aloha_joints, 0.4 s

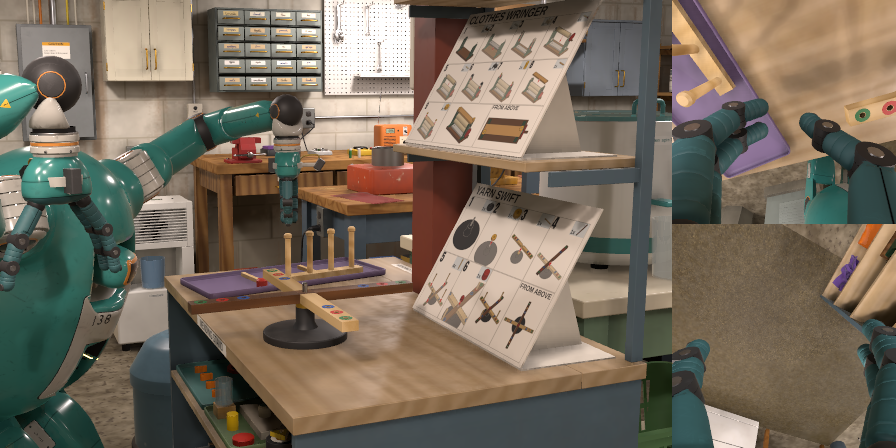R joints 134 129 -74 123 118 -113 -32, 288 -441 238, 0 0 -100, 49 87 0, 126, tips 0 -75 146, 12 74 147, -12 74 147. L joints 144 113 -97 121 -70 99 -41, 384 388 183, 1 0 -100, 21 -98 0, 26, tips 0 22 146, 12 -21 147, -12 -21 147. Torso joints 370. Base. Camera 836 -1426 470, -18 97 -16, 98 19 0
[2.508, 1.969, -1.702, 2.104, -1.217, 1.722, -0.711, 0.21, 0.000, 0.022, 0.146, 0.012, -0.021, 0.147, -0.012, -0.021, 0.147, 2.334, 2.251, -1.293, 2.149, 2.066, -1.981, -0.554, 1.00, 0.000, -0.075, 0.146, 0.012, 0.074, 0.147, -0.012, 0.074, 0.147, 0.370, 0.000, 0.000, 0.000]

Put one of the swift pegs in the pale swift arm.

[2.505, 2.153, -1.728, 1.986, -1.313, 1.811, -1.008, 0.21, 0.000, 0.023, 0.146, 0.012, -0.022, 0.147, -0.012, -0.022, 0.147, 2.333, 2.251, -1.293, 2.149, 2.065, -1.981, -0.554, 1.00, 0.000, -0.075, 0.146, 0.012, 0.074, 0.147, -0.012, 0.074, 0.147, 0.370, 0.000, 0.000, 0.000]
